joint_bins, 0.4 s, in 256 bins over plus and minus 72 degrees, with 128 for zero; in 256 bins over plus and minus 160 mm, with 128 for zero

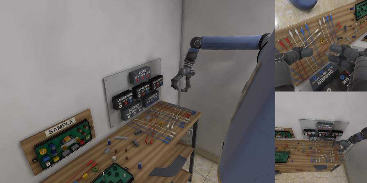R joints 49 84 -49 114 -72 19 58, 591 -486 258, 9 48 -87, 44 77 47, 38, tips 0 -31 159, 15 29 160, -15 29 160. Torso joints 831. Base. Camera 113 538 750, 60 -70 -40, -77 -63 -6

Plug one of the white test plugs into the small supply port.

136 119 114 126 129 119 127 64 128 128 128 128 128 128 128 128 128 130 128 128 128
